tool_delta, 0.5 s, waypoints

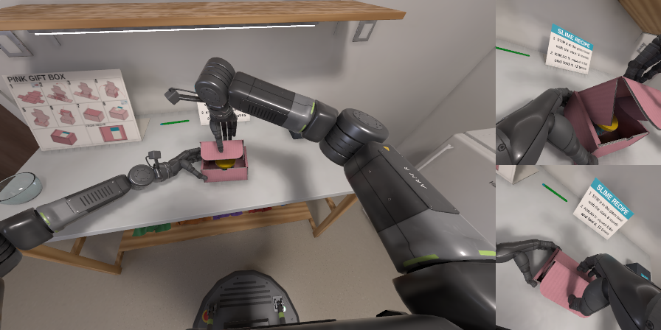R -84 370 395, 2 96 -28, -8 28 96, 58, tips 15 23 124, 21 93 126, 4 99 125, -13 94 122, -28 95 107. L -157 493 417, 89 45 7, 8 0 -100, 96, tips 16 18 120, 21 -112 119, 4 -108 125, -12 -108 121, -28 -105 102. Base. Head -4 45. Camera 1335, 1 77 64, 100 -1 0

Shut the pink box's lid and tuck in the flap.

R500506505489499500494t500502500i500497500m500498500r500499500l500498501 L499500500500500499500t498493501i500506502m499509501r500507502l500500500 B500500500 E500500
